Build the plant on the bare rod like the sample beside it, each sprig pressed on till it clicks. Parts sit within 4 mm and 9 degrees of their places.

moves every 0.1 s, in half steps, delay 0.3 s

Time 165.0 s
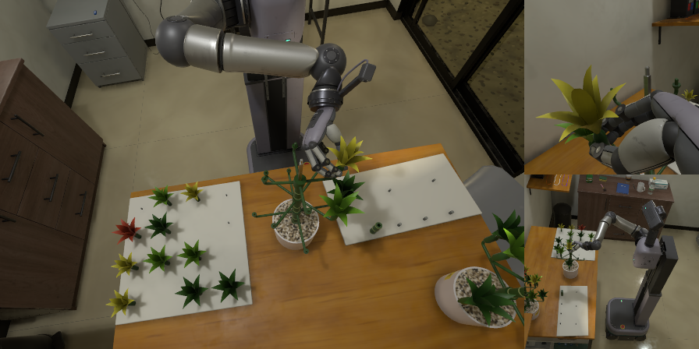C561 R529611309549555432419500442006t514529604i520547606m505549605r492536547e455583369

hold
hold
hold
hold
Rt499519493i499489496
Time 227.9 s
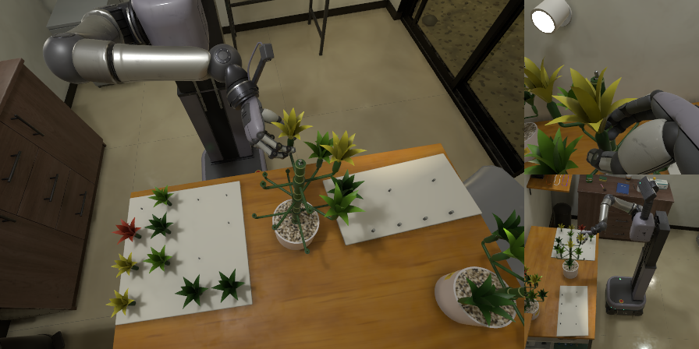C561 R507610324580555478473500404020t513523604i520556606m505556605r492534553e403580359

R419490507
R398504499500502500500e402504498
R382520489500504500500e389516501
R376538481499506498500e384528505
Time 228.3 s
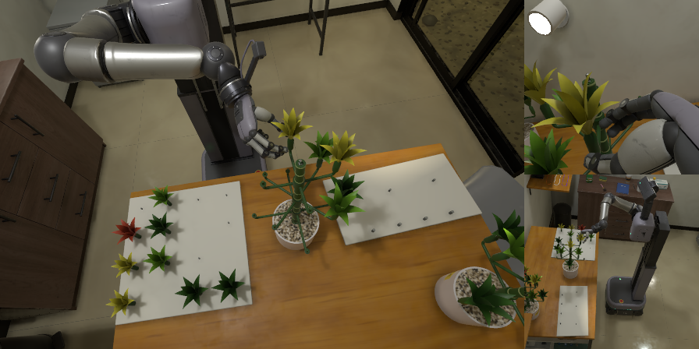C561 R500608325580555478473500404028t512519605i520560606m505560605r492534555e395578359

R376548475499506498500e386534511
R382558476499506498500
R385566473500506500500
R391574474500506500500
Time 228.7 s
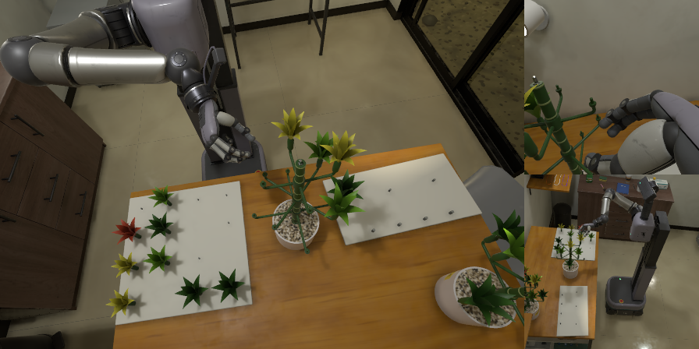C561 R482611323580555476471500404028t512519604i520560606m505560605r492534555e380580359

R393578474500506500500
R396582478499506498500
R396584480e418560544
R395582486499504498500e421560552
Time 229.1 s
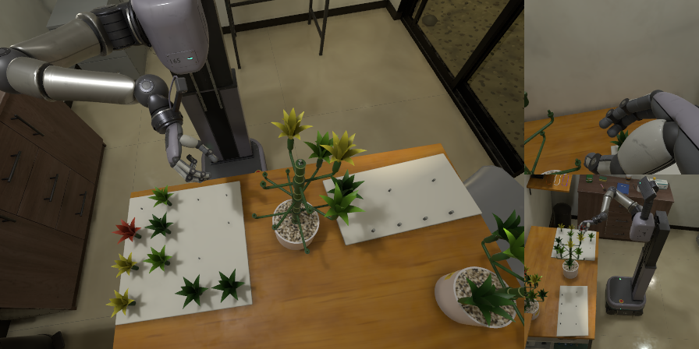C561 R459624317580554472467500406028t512519604i520560606m505560605r492534555e358590364

R393582490e425556559
R392580496
R391578504500502500500
R389574514
